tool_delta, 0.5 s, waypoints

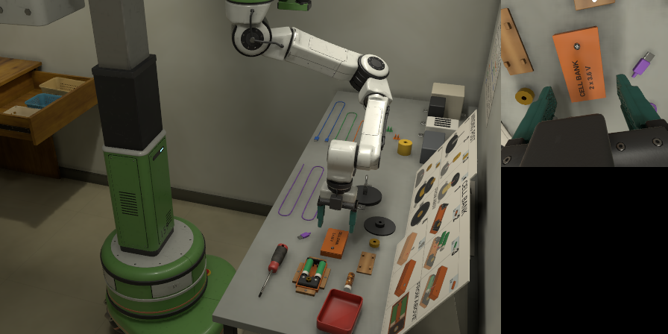R 232 939 1291, 0 100 -1, -95 0 32, 78. Base. Camera 1008, -1 50 87, 100 1 0

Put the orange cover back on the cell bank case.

R509498554500499500500 B500500500
